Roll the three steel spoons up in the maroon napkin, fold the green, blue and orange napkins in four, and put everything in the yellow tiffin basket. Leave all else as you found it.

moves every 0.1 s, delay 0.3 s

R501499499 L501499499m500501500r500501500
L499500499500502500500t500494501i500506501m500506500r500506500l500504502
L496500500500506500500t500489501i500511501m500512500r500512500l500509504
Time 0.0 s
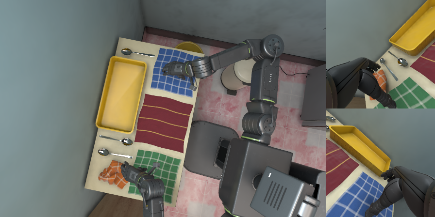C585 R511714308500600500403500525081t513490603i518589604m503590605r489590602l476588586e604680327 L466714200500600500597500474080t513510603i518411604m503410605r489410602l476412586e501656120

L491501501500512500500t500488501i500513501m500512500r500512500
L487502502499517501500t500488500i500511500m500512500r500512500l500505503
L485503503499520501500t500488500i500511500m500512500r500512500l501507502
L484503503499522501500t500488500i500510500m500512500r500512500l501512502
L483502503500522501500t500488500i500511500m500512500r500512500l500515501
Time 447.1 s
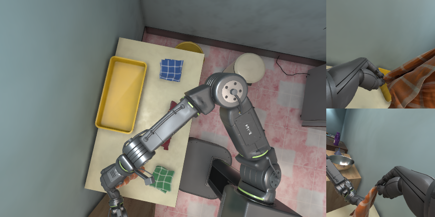C585 R458658198487588455416466457000t513544601i519546607m503537605r489538602l477540592e541624274 L444712195537514592593500463000t510460603i518458605m502461606r489462602l477460592e483679086

hold
R500500501500501501500 L500498497499500501500
R500502502501503501500 L499495494497500502500
R499504503502506500500 L498492489495500504500
R498506504502508500500 L497489486493500505500
R498507505503510500500 L497487485491500507500t506475486
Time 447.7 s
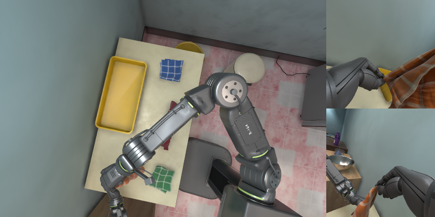C585 R458658198487588455416466457000t513544601i519546607m503537605r489538602l477540592e542624274 L444712195537514592593500463000t510460603i518458605m502461606r489462602l477460592e483679086

R498508506503510500500 L496486484490500508500
R498508506503510500500e501484492 L496485485489499508500
R498507506503509500500e499489493 L497485484489499509500
R498508506503509500500e498494495 L497485485488499509500
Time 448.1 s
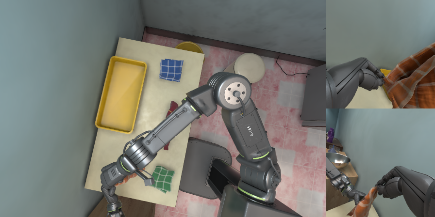C585 R456660200483589458413466463000t513544601i519546607m503537605r489538602l477540592e542620273 L443710191536523591593502463000t510460603i518459605m502461606r489462602l477460592e482674082

R498507507503510500500e498497497 L498485485487499509500
R498507507503510499500e497501499 L497485485486499509500
R498507507503510499500e496505500 L498485486486498509500
R498507506503510499500 L497485486486498510500
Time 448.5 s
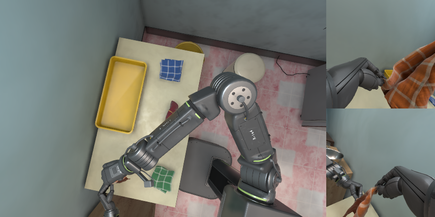C585 R455662202479590463410468472000t513544601i519546607m503537605r489538602l477540592e543615271 L441706186532537587593507464000t510459603i518459605m502461606r489462602l477460592e482667078

R497507506504510500500 L498485486486498510500
R497507506504510500500 L498485486486498510500
R497507506504509500500 L499484487485497509500
R498507507503509500500 L499484488485497509500
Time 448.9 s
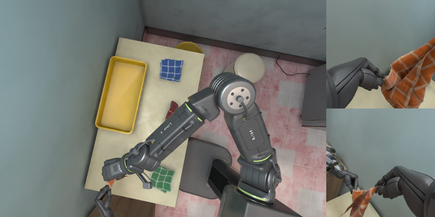C585 R454665205476592468407469481000t513544601i519546607m503537605r489538602l477540592e543616271 L440702181525553581593511464000t510458602i518459605m502461606r489462602l477460592e482658074

R498507507503509500500 L499483489485497509500
R498508507504509499500 L499483489485497509500
R498508506504509499500 L499483490485496509500
R497508506504509499500 L499482490485496509500
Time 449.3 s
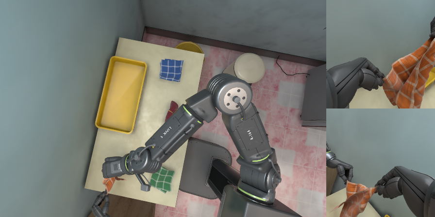C585 R453668207473593475405470490000t513544601i519546607m503537605r489538602l477540592e541617271 L439697176516568572592515465000t510458602i518459605m502460606r489462602l477460592e483649072

R497507506504509500500 L499482491485496509500
R497507506504508500500 L499481492486496508500
R498507506504508499500 L499481492486496508500
R498508506504508499500 L499480493486496508500
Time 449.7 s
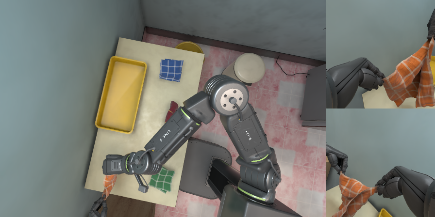C585 R451670209472594481404471498000t513544601i519546607m503537605r489538602l477540592e539618270 L437693172506580560592518466000t510457602i518458605m502460606r489462602l477460592e484641071

R497508506504509499500 L500480493485495508500
R497508505504509499500e490496491 L500481493485495508500
R497508505504508499500 L500482493485495508500
R498507505503507498500 L500483493487496507500
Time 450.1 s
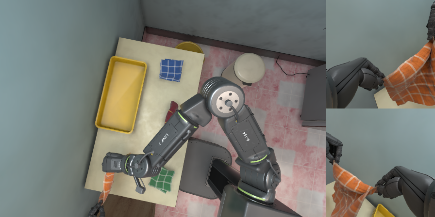C585 R450673212471595488404472506000t513544601i519546607m503536605r489538602l477540592e537618268 L436687169496588547592522467000t510457602i519458605m502460606r489462602l477460592e485634072

R498507505503506498500 L500484494489496506500
R499505504502506499500 L500487496491497505500
R499503503502504499500 L500491497493497504500
hold
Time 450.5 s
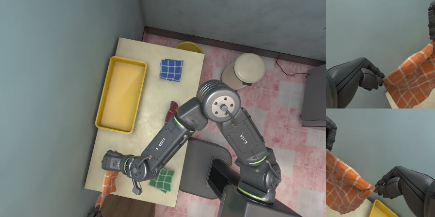C585 R449676214472596494405473513000t513544601i519546607m503536604r489538602l477540592e534617266 L436681167486594531592524468000t510456602i519458606m502460606r489462602l477460592e485627075

R501501501501501500500 L501497499
R501500500
hold
hold
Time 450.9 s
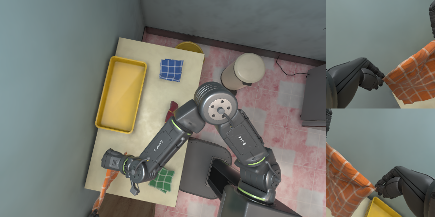C585 R448677215473596498405474518000t513544601i519547607m503536604r489538602l477540592e532617264 L435678165481595523591526469000t510456602i519458606m502460606r489462602l477460592e486624077

hold
hold
hold
hold
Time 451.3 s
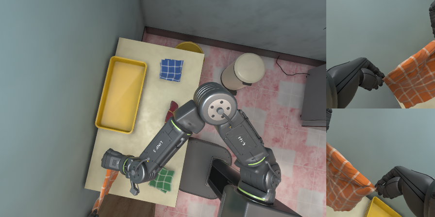C585 R448678215473596498405474518000t513544601i519547607m503536604r489538602l477540592e532617264 L435678165480596522591526469000t510456602i519458606m502460606r489462602l477460592e486623077

hold
hold
hold
hold
